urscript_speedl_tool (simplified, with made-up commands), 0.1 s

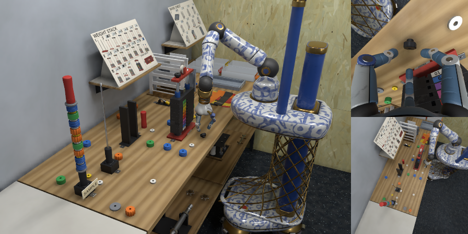R 144 894 1597, -3 100 4, -100 -3 5, 52, tips 0 -35 147, 29 17 146, -29 17 146. Base. Camera 955, 0 46 89, 100 0 0

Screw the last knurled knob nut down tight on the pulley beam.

speedl(in_tool([0.011, -0.005, 0.058, 0.01, -0.01, 0.14]), a=5)
rq_move(161)
set_thumb([0.000, 0.000, 0.000])
set_index([0.000, 0.000, 0.000])
set_middle([0.000, 0.000, 0.000])
set_base([0.000, 0.000, 0.00])
